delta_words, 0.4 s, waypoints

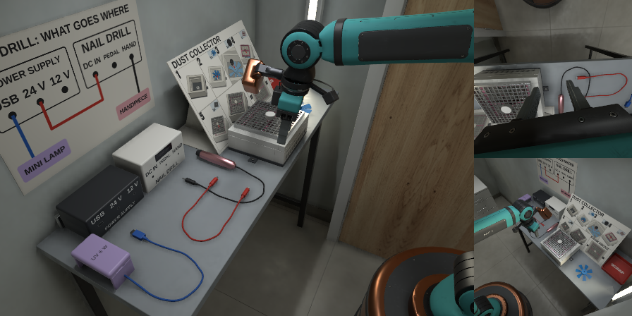R 114 471 689, -10 99 3, -31 0 -95, 52. Camera 621, -1 63 78, 100 1 0

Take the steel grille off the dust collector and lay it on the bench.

R right 4 up 18 away 163 tipaway 5 cw 9 tipleft 12
